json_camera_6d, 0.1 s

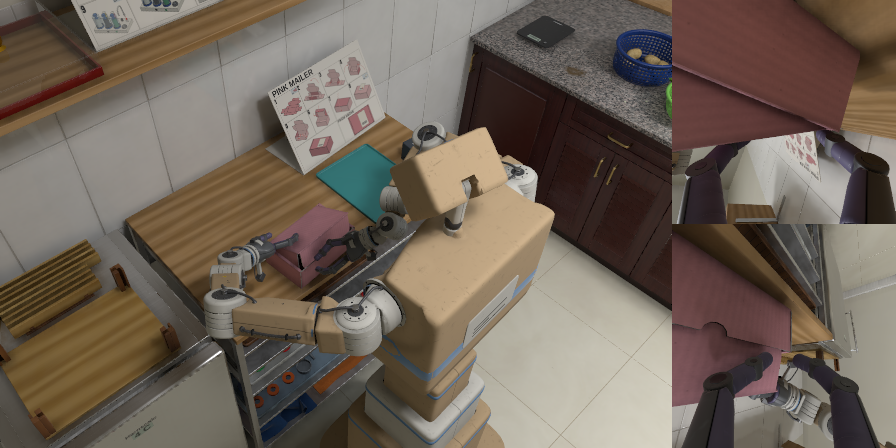R -45 108 1759, -82 43 38, 8 74 -66, 22, tips 0 -21 147, 0 18 146. L -157 35 1820, 48 -32 82, -87 -1 50, 75, tips 0 46 146, 0 -45 147. Base. Camera 1484, 0 -67 -75
{"right": {"position": [-0.045, 0.108, 1.759], "rotation": [0.569, 0.512, 0.644, 0.083, 0.743, -0.664], "gripper": 0.022, "thumb": [0.000, -0.021, 0.147], "index": [0.000, 0.018, 0.146]}, "left": {"position": [-0.157, 0.035, 1.820], "rotation": [0.153, 0.949, 0.276, -0.867, -0.006, 0.499], "gripper": 0.075, "thumb": [0.000, 0.046, 0.146], "index": [0.000, -0.045, 0.147]}, "base": [0.000, 0.000, 0.000]}

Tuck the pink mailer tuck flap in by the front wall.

{"right": {"position": [-0.016, 0.091, 1.751], "rotation": [0.569, 0.511, 0.644, 0.084, 0.743, -0.664], "gripper": 0.021, "thumb": [0.000, -0.020, 0.146], "index": [0.000, 0.018, 0.147]}, "left": {"position": [-0.154, 0.039, 1.824], "rotation": [0.058, 0.944, 0.325, -0.876, -0.108, 0.471], "gripper": 0.076, "thumb": [0.000, 0.047, 0.146], "index": [0.000, -0.046, 0.147]}, "base": [0.000, 0.000, 0.000]}
